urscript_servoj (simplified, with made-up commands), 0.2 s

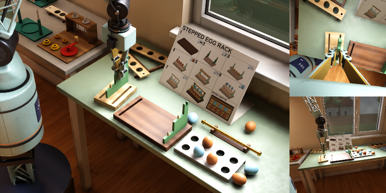R joints 10 20 136 5 25 -58, 517 -76 146, -1 4 -100, 68 -73 -4, 9. Torso joints 56. Base. Camera 321 -1686 1390, 14 75 -65, 98 -18 1
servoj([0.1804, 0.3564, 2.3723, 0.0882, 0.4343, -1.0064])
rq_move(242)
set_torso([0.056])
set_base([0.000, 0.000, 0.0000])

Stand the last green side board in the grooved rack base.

servoj([0.2427, 0.3879, 2.3085, 0.0430, 0.4597, -0.9837])
rq_move(255)
set_base([0.000, 0.000, 0.0005])
